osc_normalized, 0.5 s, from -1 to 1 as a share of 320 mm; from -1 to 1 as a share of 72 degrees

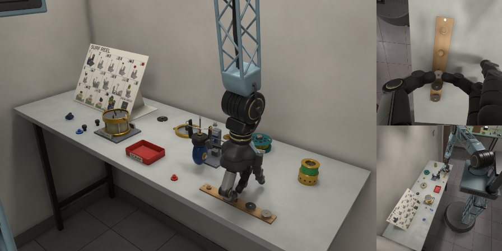R 455 -461 31, 0 0 -100, 100 5 0, 11, tips 0 -20 158, 30 103 173, 0 15 160, -30 106 172. Base. Camera -221 -830 619, 70 56 -44, 63 -78 0

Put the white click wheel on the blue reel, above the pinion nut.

[0.055, 0.136, 0.238, 0.000, 0.000, 0.000, 1.00, 0.000, 0.000, 0.000, 0.000, -0.005, 0.001, 0.000, 0.000, 0.000, 0.000, 0.003, -0.002, 0.000, 0.000, 0.000]
